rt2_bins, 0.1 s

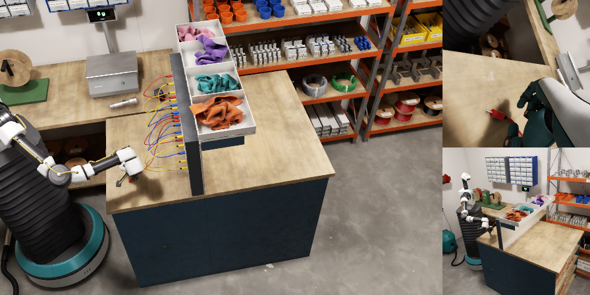R 374 -490 43, 29 7 -95, -9 99 5, 15, tips 17 26 107, 17 69 108, 6 43 74, -10 40 66, -21 39 60. Base. Camera -225 -1795 1691, 46 49 -73, 71 -71 -3

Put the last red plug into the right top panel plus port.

0 127 128 128 125 131 127 219 128 129 128 128 126 128 128 128 128 128 128 128 128 128 128 128 128 128
